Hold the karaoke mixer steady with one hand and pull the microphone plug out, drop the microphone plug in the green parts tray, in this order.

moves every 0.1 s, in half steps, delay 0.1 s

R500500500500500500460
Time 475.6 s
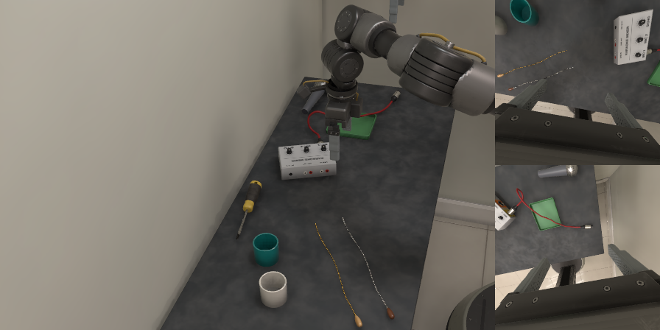C538 R592694663500600500535500594110e654626664 L538717543500600500535500594110e574644493

R495506495499494502460 L499502504
R487514488498484501460e498498493 L497506510499498502500
R473528478493470504460e489502493 L494512521501494504500e504494517
R457540466490454506460 L492518531500492508500e508490527
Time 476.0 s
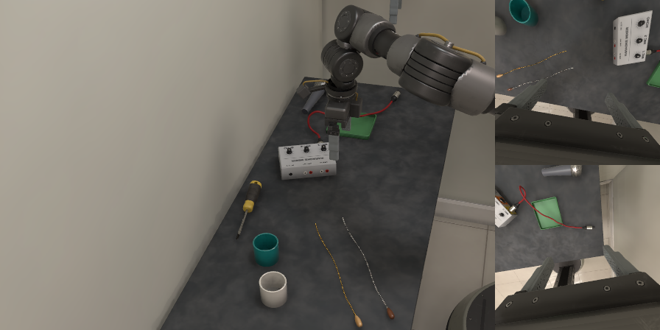C538 R591696662499600499531501595093e654626664 L538718543499600500535500594110e573644493

R447552457489442510460 L488522540499490510500e507492537
R442556452488436513471 L485528550499490510500e503504546
R438560451490432516500 L481532559501488513500
R437560449489432518500 L481536563500486515500
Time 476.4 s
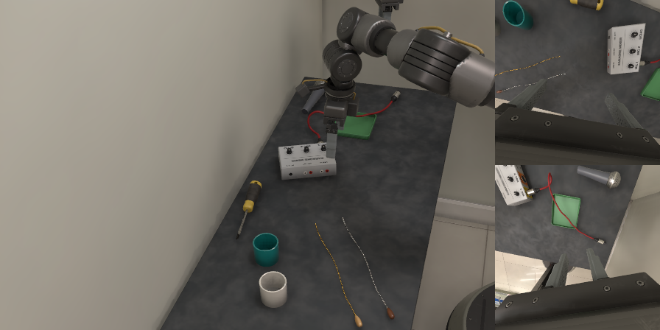C538 R580706653495599490490509599035e648630663 L536723552493600500528502596110e575643500

R437560449491432520500 L481536563502486515500
R437560449491434520500 L481536563502486515500
R439558449492434523500 L480534563502486515500
R437558449493434525500 L481536565502486515500
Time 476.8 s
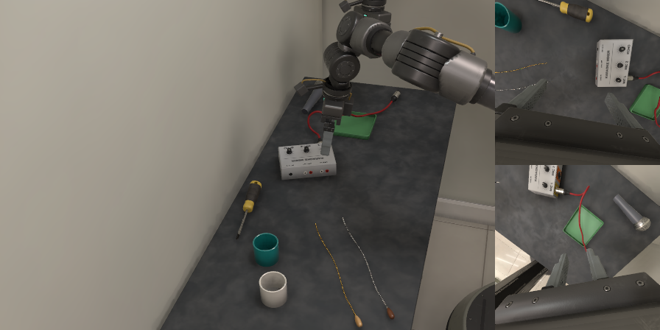C538 R568718643490598481446511584035e641638663 L532730565483599499518504598110e574649511

R437558449493434527500 L481536563502486515500
R437560449495434528500 L481536563504486516500
R439560449497434528500e458562487 L480536563504486516500
R436558450498436531500e456568485 L480536563504486516500
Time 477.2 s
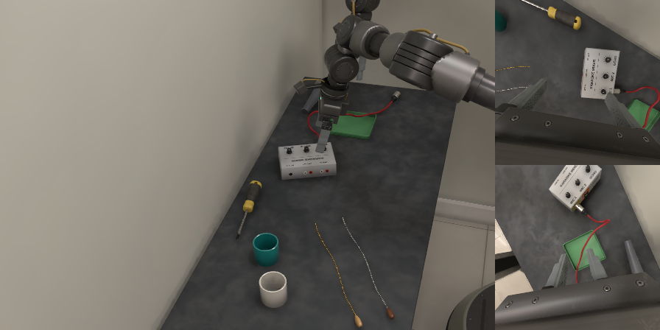C538 R555729633484594471414501551035e632648660 L528737577474597499508503600110e575656524

R438558451498438532500e461564482 L480536561504484517500
R443554456497438534500 L481536557504486517500
R451552458498446531500 L482536547505490514500e515554553
R455550459500458525500 L483534535e511554538
